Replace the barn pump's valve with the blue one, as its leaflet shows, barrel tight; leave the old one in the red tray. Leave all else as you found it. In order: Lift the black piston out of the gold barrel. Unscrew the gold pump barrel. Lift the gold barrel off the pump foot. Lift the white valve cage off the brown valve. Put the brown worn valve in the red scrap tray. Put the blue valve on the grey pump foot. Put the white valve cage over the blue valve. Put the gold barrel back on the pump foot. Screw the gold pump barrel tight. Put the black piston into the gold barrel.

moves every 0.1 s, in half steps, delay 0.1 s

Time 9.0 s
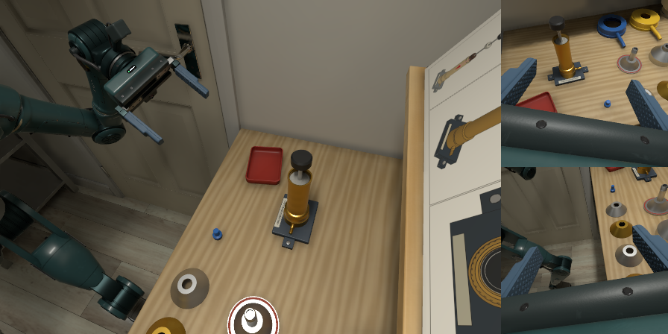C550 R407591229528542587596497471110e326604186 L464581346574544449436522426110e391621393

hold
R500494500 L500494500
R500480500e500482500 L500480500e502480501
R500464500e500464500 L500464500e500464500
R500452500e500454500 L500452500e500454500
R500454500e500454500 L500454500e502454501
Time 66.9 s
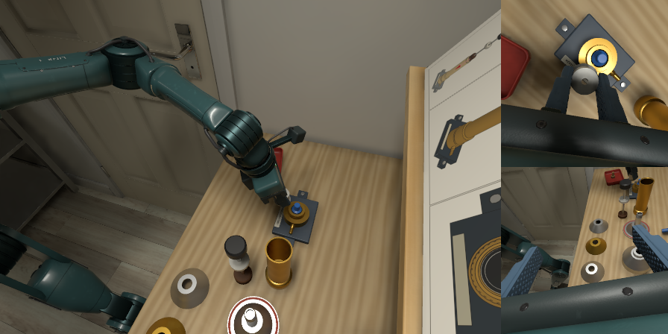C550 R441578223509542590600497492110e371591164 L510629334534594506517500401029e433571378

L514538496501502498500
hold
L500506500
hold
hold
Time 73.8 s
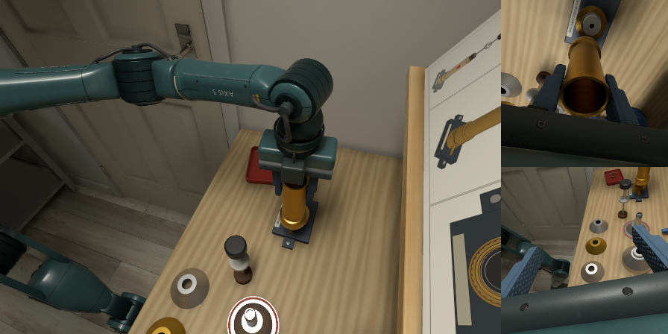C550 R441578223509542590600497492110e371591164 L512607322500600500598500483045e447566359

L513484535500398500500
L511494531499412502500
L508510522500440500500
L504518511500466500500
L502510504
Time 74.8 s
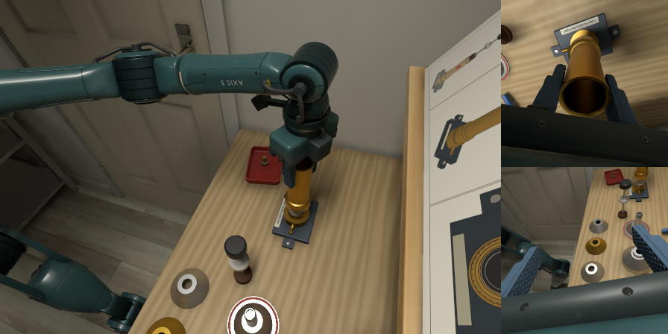C550 R441578223509542590600497492110e371591164 L515608331500600500578500562045e446566359

L498516499
L498528499
L500534500
L500530500
L498526499
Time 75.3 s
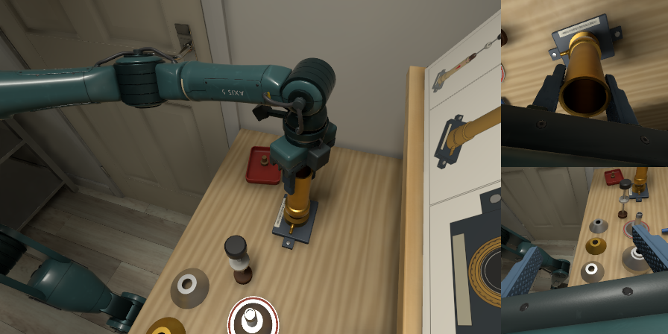C550 R441578223509542590600497492110e371591164 L515614331500600500578500562045e446568359

L498516499500524500500
L500504500500568500500
L499504502501602498500
L499504502501614498500
L500504500501616498500
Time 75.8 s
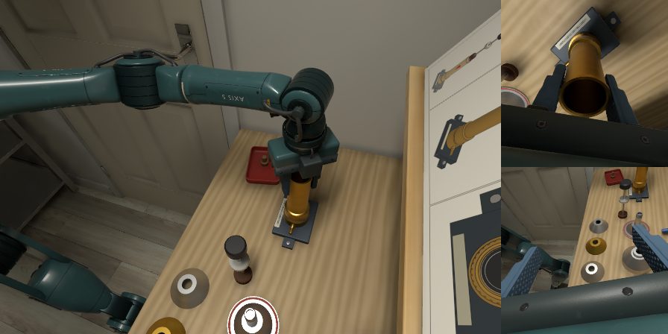C550 R441578223509542590600497492110e371591164 L515617331500600500599500515045e446569360

L502504501501616498500
L502502501501616498500
L502502501501616498500
L502502501500616497500
L502502501500616497500
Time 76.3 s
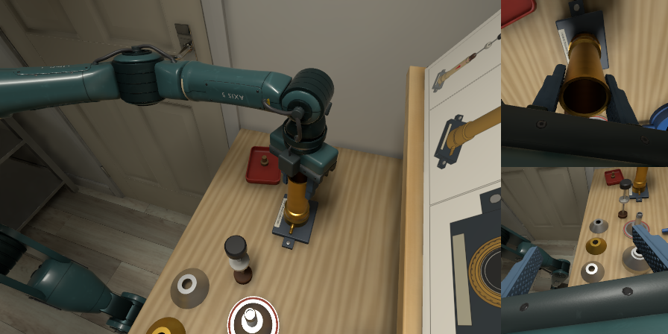C550 R441578223509542590600497492110e371591164 L515617331499600500563500422045e446567360

L503502500500616497500
L503502500498616499500
L503502500498616499500
L501502498498616499500
L502502497498616499500
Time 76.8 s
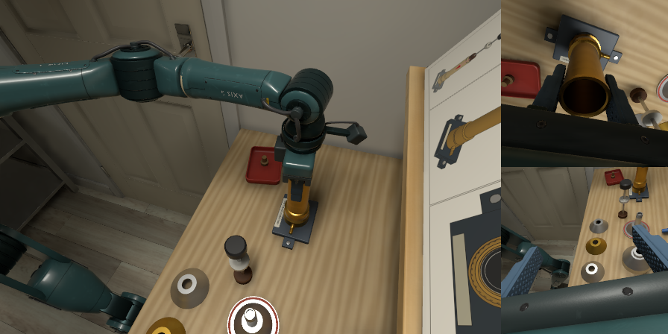C550 R441578223509542590600497492110e371591164 L515617331500600500465500406045e446566361

L502502497500616500500
L502502497500616500500
L502502497500616500500
L501502496500614500500
L501502496500616500500
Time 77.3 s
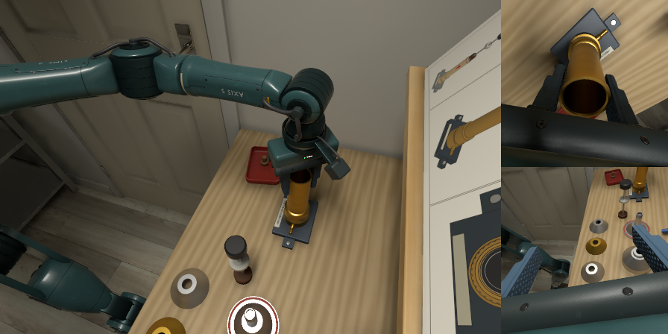C550 R441578223509542590600497492110e371591164 L515617331500600500402500483045e446564361

L501502496500616500500
L501502496498616499500
L500502497498616499500
L500502497498616499500
L500500497500590497500
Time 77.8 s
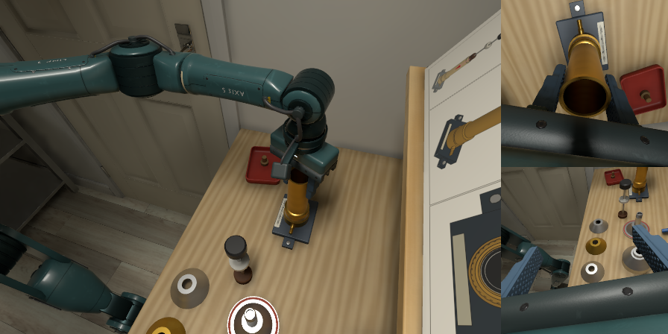C550 R441578223509542590600497492110e371591164 L515617331500600500435500576045e446563361

L500500497498548499500
hold
hold
hold
L498504496498500499510
hold
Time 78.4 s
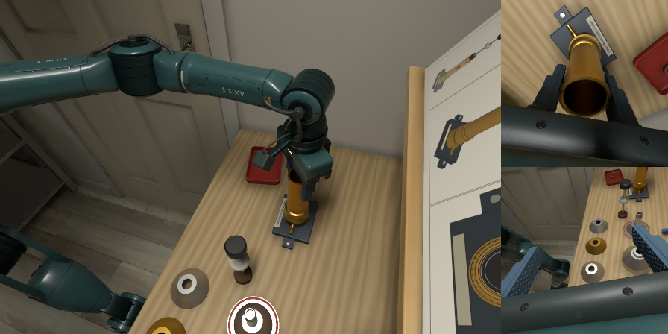C550 R441578223509542590600497492110e371591164 L515617331500600500462500592045e446563361

hold
hold
L499500502500490500500
L498500503500474500500
L496500502500448500500
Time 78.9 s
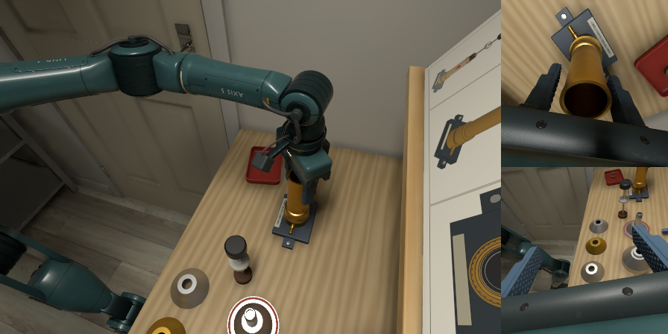C550 R441578223509542590600497492110e371591164 L515617331500600500460500592055e446563362

L499500502500418500500
L500500500500396500500
L500500500499388502500
L498500499499388502500
L500500500499388502500
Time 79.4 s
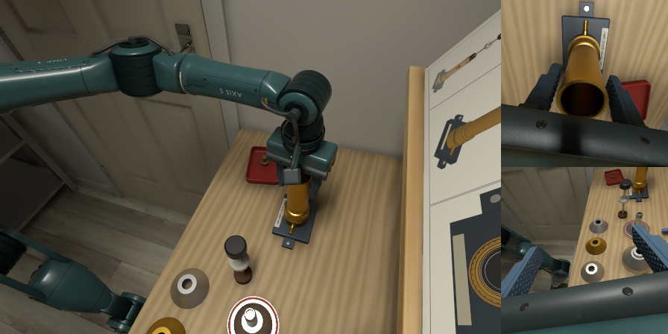C550 R441578223509542590600497492110e371591164 L515617331500600500409500540055e446564362

L500500500500388500500
L500500500500388500500
L500500500500388500500
L500500500500386500500
L500500500500386500500
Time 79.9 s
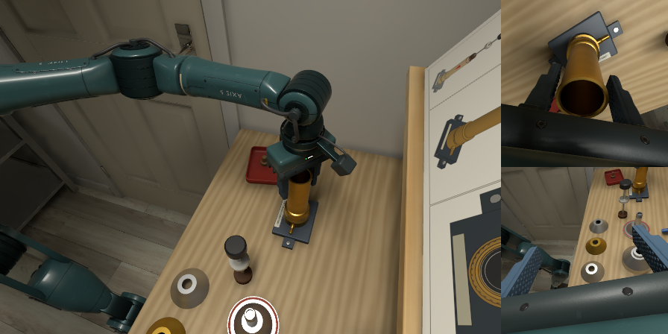C550 R441578223509542590600497492110e371591164 L514617331500600500416500445055e445565362

L500500500499388502500
L500500500499388502500
L500500500500388500500
L500500500500388500500
L500500500500388500500
